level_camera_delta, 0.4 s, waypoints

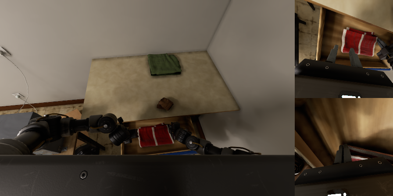R 180 903 303, -15 82 55, 7 57 -82, 2. L -92 764 206, 17 95 26, 97 -21 11, 36. Base. Head 0 58. Camera 1625, 0 85 53, 100 0 0

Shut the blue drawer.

R528482492500500500504 L500500500499500499501 B500500500 E500500
